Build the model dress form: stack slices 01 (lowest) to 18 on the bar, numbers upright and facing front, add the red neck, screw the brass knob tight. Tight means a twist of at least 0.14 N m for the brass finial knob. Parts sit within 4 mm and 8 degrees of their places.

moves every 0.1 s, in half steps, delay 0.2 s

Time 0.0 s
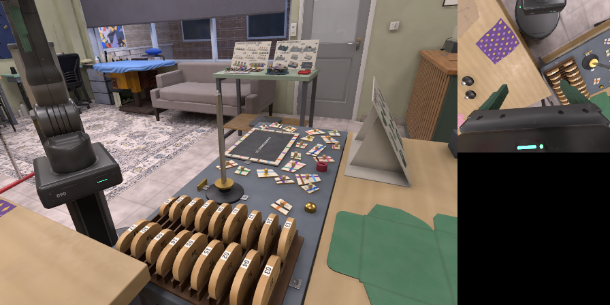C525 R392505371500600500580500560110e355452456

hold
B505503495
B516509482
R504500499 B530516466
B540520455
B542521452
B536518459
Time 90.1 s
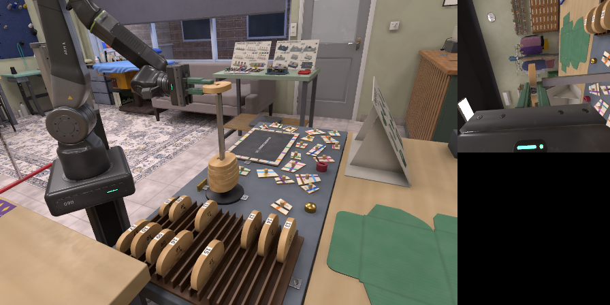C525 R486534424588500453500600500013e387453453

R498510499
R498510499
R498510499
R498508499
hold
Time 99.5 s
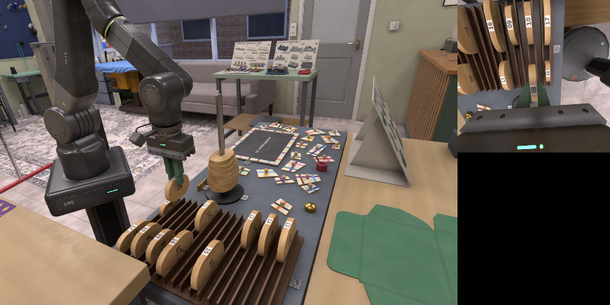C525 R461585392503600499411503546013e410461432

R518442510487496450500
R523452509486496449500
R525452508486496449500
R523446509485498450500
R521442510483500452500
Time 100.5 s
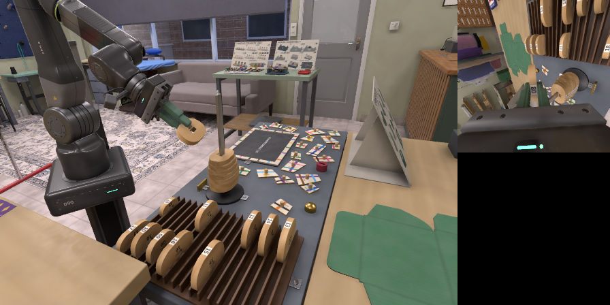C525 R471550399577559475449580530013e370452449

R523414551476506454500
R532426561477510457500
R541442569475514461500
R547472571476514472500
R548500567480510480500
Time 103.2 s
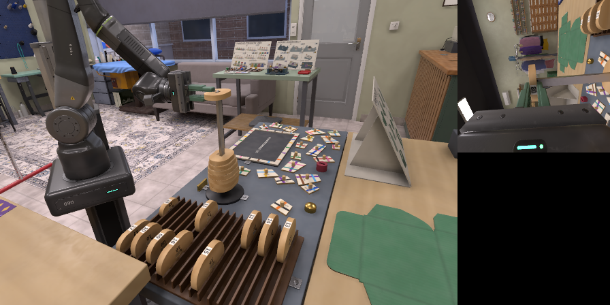C525 R487538424588500453500600500013e392454454

R498568499
R500594500
R500602500
R498602499
R498596499
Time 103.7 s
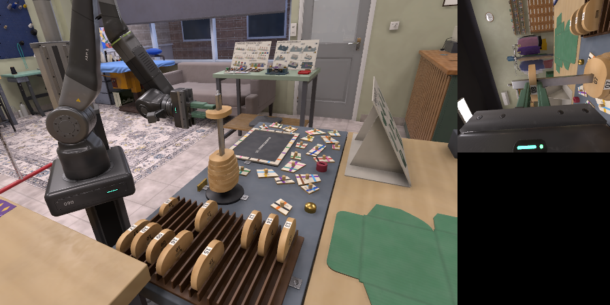C525 R487553424589500454500600500013e410460458

R498580499
R497562497
R497534497
hold
hold
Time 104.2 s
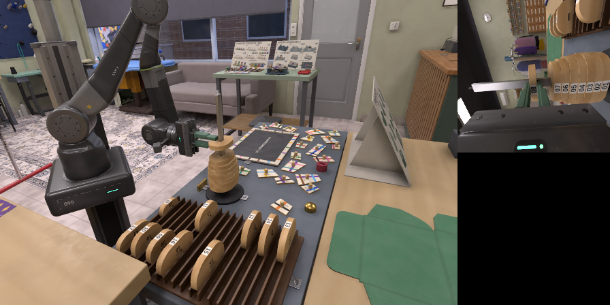C525 R487575424589500454500600500013e444483466

hold
R500500500500500500511
hold
hold
hold
hold
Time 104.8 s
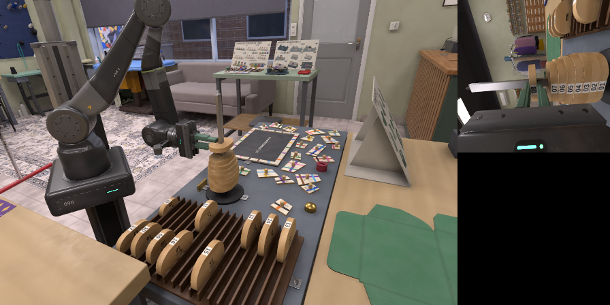C525 R487575424589500454500600500018e444483466

hold
R494500500
R489502504
R488502505
R489502504
R489504504
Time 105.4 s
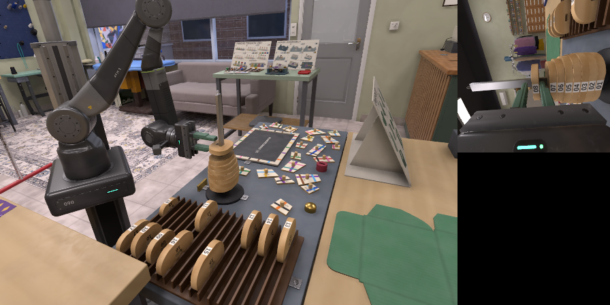C525 R485576425589500454500600500024e444484467

R488504505
R488504505
R489504504
R489502504
R486500504
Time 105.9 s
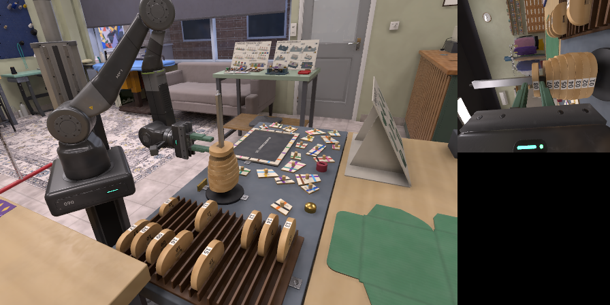C525 R483577426589500454500600500024e446486470

R479496500502500504500
R475490492505500510500
R471488473511500518500
R470494451516500527500
R469508434521500537500
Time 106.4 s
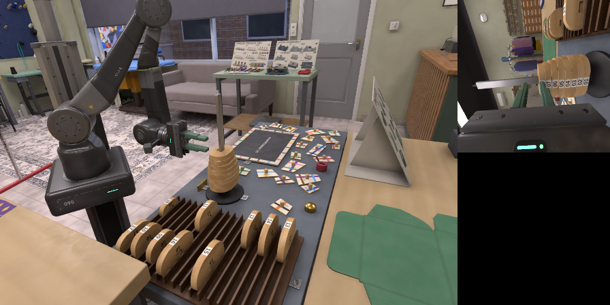C525 R478576425588508454493600504024e440480468

R469520429525498542500
R471528423527498546500
R475530418525498548500
R476528411525500548500
R474524407527500549500
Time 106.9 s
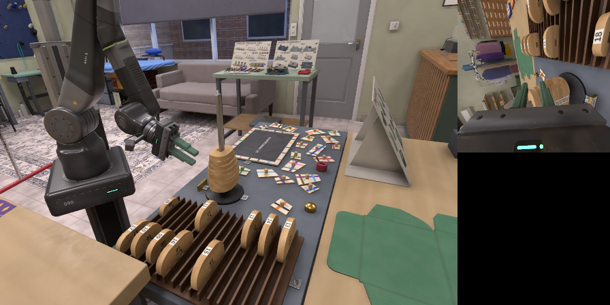C525 R471580407580545460461589522024e418463448

R474520410527498549500
R472518416527498549500
R468518420525500548500
R462520421522502548500
R463522426521502549500
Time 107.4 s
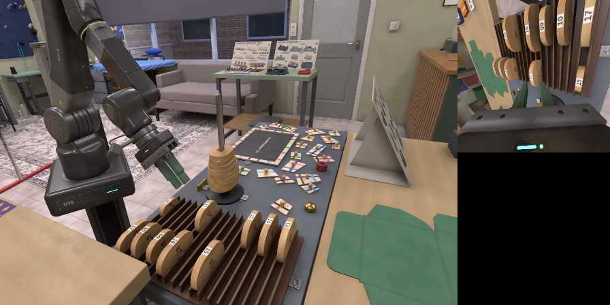C525 R465586384552582476427557538024e402458434

R468524433521502549500
R472528440522502545500
R477532444520500538500
R481536455515500529500
R486536467509500521500
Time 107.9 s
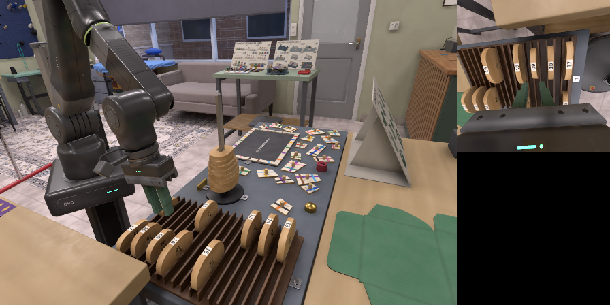C525 R457592365513599494413514546024e410464419

R492522485504500511500
R495508496
hold
hold
hold
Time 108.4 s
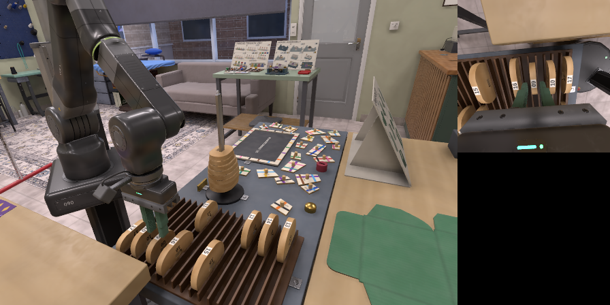C525 R455598359500600500412500547024e418471410

hold
R500498503
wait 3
R497514500
R497528500
R497532500
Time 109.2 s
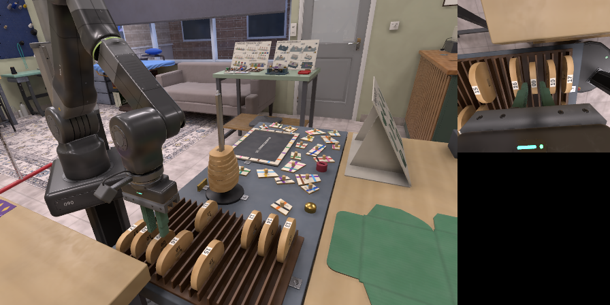C525 R455598359500600500412500547024e418471410

R499526502
R499514502
hold
hold
R497498500500500500476
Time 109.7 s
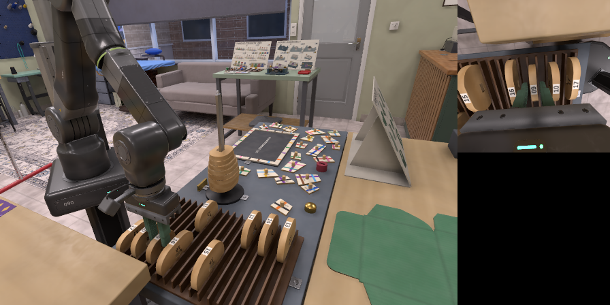C525 R455605359500600500412500547024e421475407

hold
hold
hold
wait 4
R499464502
R499428502
